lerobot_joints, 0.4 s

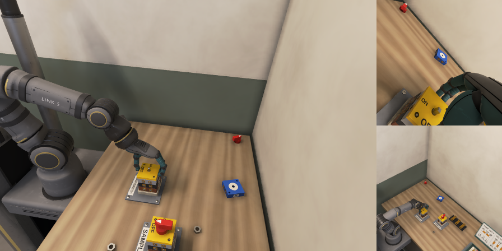R joints -19 -30 -20 137 -17 35 9, 376 -16 925, 0 -2 -100, 100 -1 0, 56, tips 12 4 104, 18 73 105, 3 73 105. Torso joints 414. Base. Camera 526 -449 1402, -8 82 -57, 99 13 6
{"j1.pos": -18.8, "j2.pos": -30.3, "j3.pos": -19.9, "j4.pos": 137.0, "j5.pos": -16.9, "j6.pos": 35.3, "j7.pos": 8.8, "grip.pos": 70, "thumb_x.pos": 11.9, "thumb_y.pos": 4.3, "thumb_z.pos": 104.4, "index_x.pos": 17.6, "index_y.pos": 73.0, "index_z.pos": 105.0, "middle_x.pos": 3.1, "middle_y.pos": 73.4, "middle_z.pos": 105.0, "t1.pos": 414.1, "forward.pos": 0.0, "left.pos": 0.0, "turn_left.pos": 0.0}

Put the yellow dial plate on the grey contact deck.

{"j1.pos": -24.3, "j2.pos": -27.4, "j3.pos": -20.5, "j4.pos": 127.8, "j5.pos": -14.4, "j6.pos": 41.5, "j7.pos": 2.1, "grip.pos": 86, "thumb_x.pos": 11.9, "thumb_y.pos": -2.1, "thumb_z.pos": 104.5, "index_x.pos": 17.5, "index_y.pos": 80.4, "index_z.pos": 105.0, "middle_x.pos": 3.1, "middle_y.pos": 79.8, "middle_z.pos": 105.0, "t1.pos": 414.1, "forward.pos": 0.0, "left.pos": 0.0, "turn_left.pos": 0.0}
